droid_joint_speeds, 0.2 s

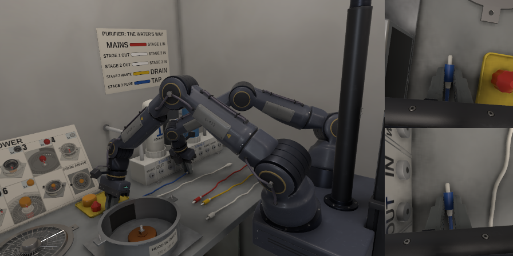R joints -36 80 -24 48 -13 72 118, 591 13 18, 4 -34 -94, -100 -10 0, 13. L joints 0 55 -28 71 -22 50 93, 565 423 18, -3 34 -94, 100 8 0, 13. Torso joints 512. Base. Camera -203 792 528, 67 -69 -27, -73 -68 -6

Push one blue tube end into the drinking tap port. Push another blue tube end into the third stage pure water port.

[-0.19, -0.39, 0.04, 0.47, -0.14, -0.17, -0.38, 1.00, -0.08, -0.32, 0.07, 0.20, -0.15, -0.03, -0.44, 1.00, 0.000, 0.000, 0.000, 0.00]
